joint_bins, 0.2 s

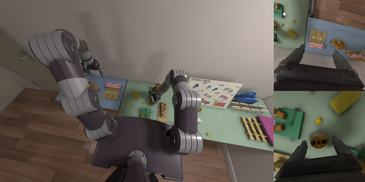R joints -4 63 28 77 51 28 25, 424 -82 43, -13 35 -93, 94 35 0, 84. L joints 28 22 7 98 0 53 -28, 419 375 383, 0 0 -100, 0 100 0, 94. Torso joints 807. Base. Camera 10 11 909, 50 7 -86, 14 -99 0

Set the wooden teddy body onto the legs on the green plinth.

128 130 128 126 128 128 128 229 128 128 128 128 128 128 128 255 128 128 128 128
